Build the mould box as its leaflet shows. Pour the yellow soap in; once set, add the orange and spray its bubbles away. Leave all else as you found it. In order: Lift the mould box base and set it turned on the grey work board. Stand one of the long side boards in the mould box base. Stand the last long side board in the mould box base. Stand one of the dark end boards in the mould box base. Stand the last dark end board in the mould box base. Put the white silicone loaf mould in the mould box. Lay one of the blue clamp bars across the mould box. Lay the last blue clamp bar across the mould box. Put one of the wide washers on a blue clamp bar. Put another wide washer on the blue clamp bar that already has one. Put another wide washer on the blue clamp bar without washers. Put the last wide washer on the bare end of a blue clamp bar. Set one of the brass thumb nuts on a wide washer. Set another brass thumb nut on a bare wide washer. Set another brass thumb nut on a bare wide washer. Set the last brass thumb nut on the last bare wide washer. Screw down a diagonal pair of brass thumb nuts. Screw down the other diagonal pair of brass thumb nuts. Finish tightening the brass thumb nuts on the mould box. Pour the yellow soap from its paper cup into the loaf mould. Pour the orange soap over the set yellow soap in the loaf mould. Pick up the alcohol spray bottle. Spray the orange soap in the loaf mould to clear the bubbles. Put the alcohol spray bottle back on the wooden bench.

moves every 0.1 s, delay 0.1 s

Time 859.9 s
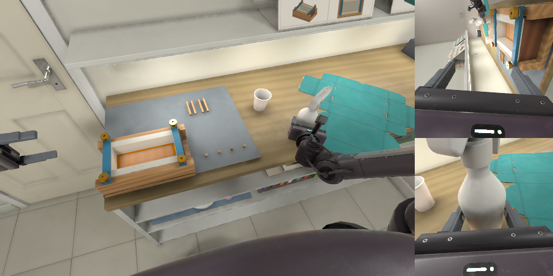C554 R594649379532534588594499466067e617565290 L395612326592516536478597512104e371561231 E484554

hold
hold
hold
hold
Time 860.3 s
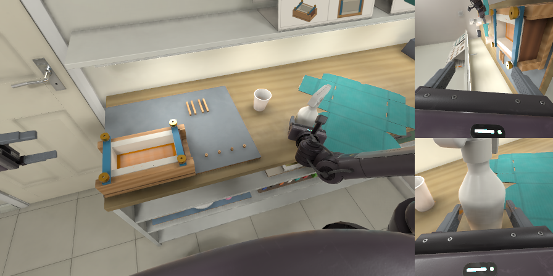C554 R594649379532535588594499466087e617565290 L395612326592516536478597512104e371561231 E484554

hold
hold
R500499497
R498498491
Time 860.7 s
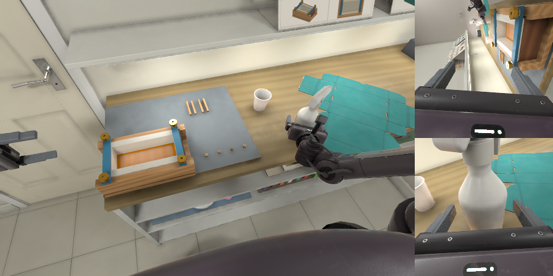C554 R594649379532534588594499466106e617565290 L395612326592516536478597512104e371561231 E484554

R495496484
R493493479
R492491476
R492490475
